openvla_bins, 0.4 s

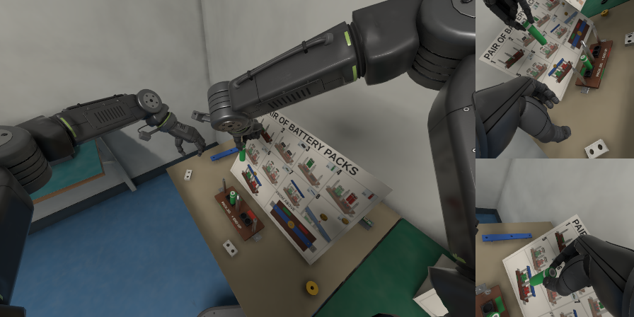R 14 -40 524, 1 68 74, 44 -66 61, 7, tips 13 25 104, 13 51 105, 5 38 53, -9 36 47, -18 35 43. L -158 -19 633, 0 68 74, -100 0 0, 41, tips 13 -13 104, 18 -66 105, 3 -66 105, -10 -66 102, -23 -68 92. Base. Camera 600, 0 -68 -74

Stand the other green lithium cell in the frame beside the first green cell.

103 188 164 128 146 146 0 128 128 128 128 128 128 128 128 128 128 128 128 128 128 128 128 128 128 128 128 128 129 128 128 128 128 128 128 128 128 128 128 128 128 128 128 128 128 128 128
